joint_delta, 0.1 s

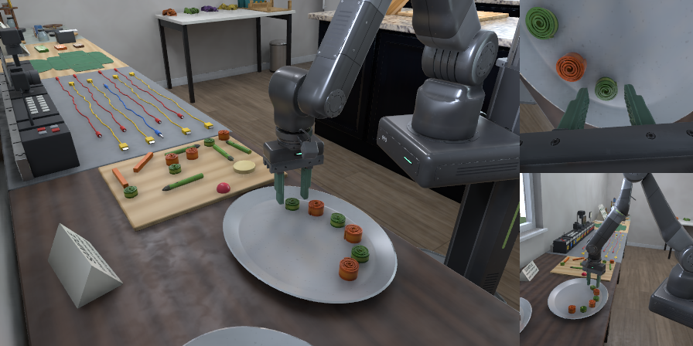R joints -28 48 100 0 32 -72, 473 146 39, 0 -1 -100, 98 17 0, 44. Torso joints 452. Camera 631 793 461, -12 -87 -49, -99 15 -2

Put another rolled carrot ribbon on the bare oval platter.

R529466481508552485500
